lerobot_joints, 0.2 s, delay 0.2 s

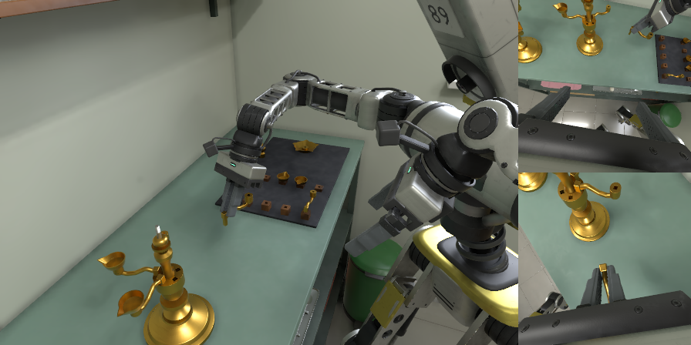R joints 90 69 -85 119 -99 71 27, 457 -250 184, 39 18 -90, 42 -91 0, 11. L joints 115 46 -77 137 -81 73 -132, 313 47 326, 38 -44 -82, -76 -65 -1, 110. Torso joints 417. Base. Camera 593 381 665, -27 -81 -52, -94 34 -3
{"right_j1.pos": 89.9, "right_j2.pos": 69.4, "right_j3.pos": -85.4, "right_j4.pos": 118.9, "right_j5.pos": -98.9, "right_j6.pos": 70.7, "right_j7.pos": 26.6, "right_grip.pos": 10, "left_j1.pos": 115.3, "left_j2.pos": 45.7, "left_j3.pos": -76.6, "left_j4.pos": 137.3, "left_j5.pos": -80.5, "left_j6.pos": 73.3, "left_j7.pos": -131.6, "left_grip.pos": 100, "t1.pos": 417.1, "forward.pos": 0.0, "left.pos": 0.0, "turn_left.pos": 0.0}

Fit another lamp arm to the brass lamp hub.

{"right_j1.pos": 93.8, "right_j2.pos": 47.3, "right_j3.pos": -85.5, "right_j4.pos": 103.5, "right_j5.pos": -101.5, "right_j6.pos": 77.7, "right_j7.pos": 41.5, "right_grip.pos": 0, "left_j1.pos": 115.3, "left_j2.pos": 45.7, "left_j3.pos": -76.5, "left_j4.pos": 137.2, "left_j5.pos": -80.4, "left_j6.pos": 73.3, "left_j7.pos": -131.6, "left_grip.pos": 100, "t1.pos": 416.7, "forward.pos": 0.0, "left.pos": 0.0, "turn_left.pos": 0.0}
